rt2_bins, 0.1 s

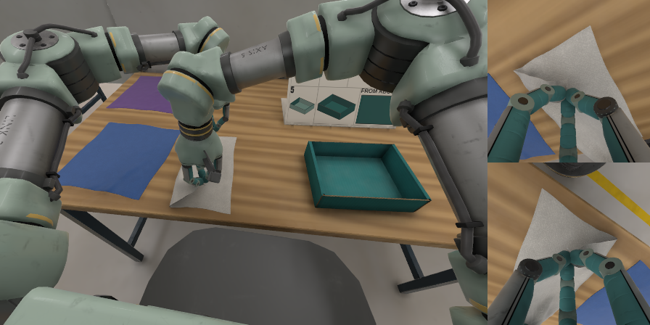R 369 154 891, 0 8 -100, -8 99 8, 0, tips 0 -4 147, 7 5 147, -8 2 147. L 570 176 887, 0 6 -100, 8 -99 -6, 0, tips 0 4 148, 10 -7 147, -6 -5 147. Base. Head 9 49. Camera 104 13 1273, 65 10 -75, 15 -99 0

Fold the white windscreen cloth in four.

0 129 123 124 126 128 128 252 128 128 128 128 128 128 128 128 128 129 123 123 127 128 128 255 128 128 128 128 128 128 128 128 128 128 128 128 128 128
